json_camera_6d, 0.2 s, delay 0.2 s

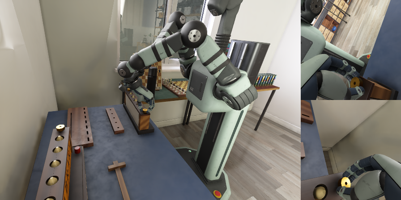R -131 -71 932, -10 90 42, -84 -30 45, 17, tips 14 24 105, 20 53 105, 5 54 105, -9 36 47. L -25 45 703, -10 90 42, -99 -10 -1, 17, tips 13 -24 104, 21 -52 105, 6 -55 106, -9 -36 47. Base. Camera 463, 10 -91 -41
{"right": {"position": [-0.131, -0.071, 0.932], "rotation": [-0.536, 0.303, -0.788, -0.838, -0.303, 0.453], "gripper": 0.017, "thumb": [0.014, 0.024, 0.105], "index": [0.020, 0.053, 0.105], "middle": [0.005, 0.054, 0.105], "ring": [-0.009, 0.036, 0.047]}, "left": {"position": [-0.025, 0.045, 0.703], "rotation": [-0.034, 0.417, -0.908, -0.994, -0.105, -0.010], "gripper": 0.017, "thumb": [0.013, -0.024, 0.104], "index": [0.021, -0.052, 0.105], "middle": [0.006, -0.055, 0.106], "ring": [-0.009, -0.036, 0.047]}, "base": [0.000, 0.000, 0.000]}

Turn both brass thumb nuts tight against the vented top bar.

{"right": {"position": [-0.131, -0.071, 0.933], "rotation": [-0.298, 0.369, -0.880, -0.949, -0.212, 0.233], "gripper": 0.025, "thumb": [0.013, 0.019, 0.105], "index": [0.020, 0.058, 0.105], "middle": [0.005, 0.060, 0.105], "ring": [-0.009, 0.036, 0.047]}, "left": {"position": [-0.025, 0.045, 0.704], "rotation": [0.225, 0.430, -0.874, -0.969, 0.006, -0.246], "gripper": 0.024, "thumb": [0.013, -0.020, 0.104], "index": [0.021, -0.057, 0.105], "middle": [0.006, -0.060, 0.106], "ring": [-0.009, -0.036, 0.047]}, "base": [0.000, 0.000, 0.000]}
